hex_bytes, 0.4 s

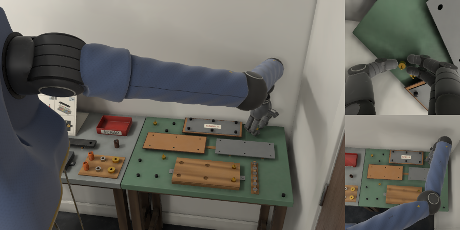R 376 1077 1397, 1 99 13, -76 9 -64, 20, tips 0 -22 159, 15 20 160, -15 20 160. Base. Camera 1909, -2 57 82, 100 3 0

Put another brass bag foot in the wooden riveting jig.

7FF803807800800800EEB80084680B8007CC80E8007CA802800800800
